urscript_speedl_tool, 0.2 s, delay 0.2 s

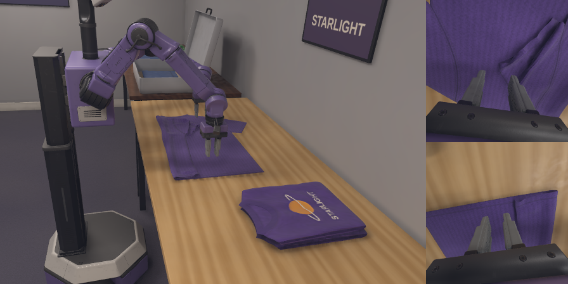R 33 591 1173, 0 100 0, -96 0 -28, 25. L -23 624 1675, 0 100 0, -96 0 -28, 43. Base. Camera 1494, 3 42 91, 100 -6 0

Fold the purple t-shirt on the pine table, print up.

speedl(in_tool([0.000, 0.000, 0.000, 0.00, 0.00, 0.00]), a=5) # right
rq_move(188) # right
speedl(in_tool([0.001, 0.007, 0.066, 0.00, 0.00, 0.00]), a=5) # left
rq_move(137) # left
set_base([0.000, 0.000, 0.00])
